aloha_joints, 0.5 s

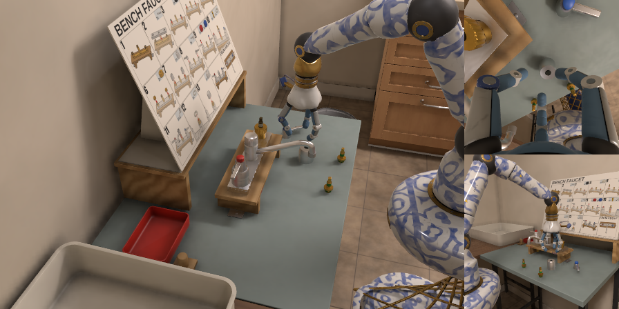R joints -10 26 -40 106 21 56 127, 468 -158 104, 0 1 -100, -97 -24 -1, 52, tips 0 -34 146, 29 17 146, -29 17 146. Torso joints 461. Base. Camera 463 954 871, 14 -78 -61, -99 -17 -2
[-0.177, 0.460, -0.697, 1.841, 0.367, 0.972, 2.221, 0.36, 0.000, -0.034, 0.146, 0.029, 0.017, 0.146, -0.029, 0.017, 0.146, 0.461, 0.000, 0.000, 0.000]

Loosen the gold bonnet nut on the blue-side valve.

[-0.170, 0.622, -0.749, 1.380, 0.440, 1.310, 2.645, 0.37, 0.000, -0.034, 0.146, 0.030, 0.017, 0.146, -0.029, 0.018, 0.146, 0.461, 0.000, 0.000, 0.000]
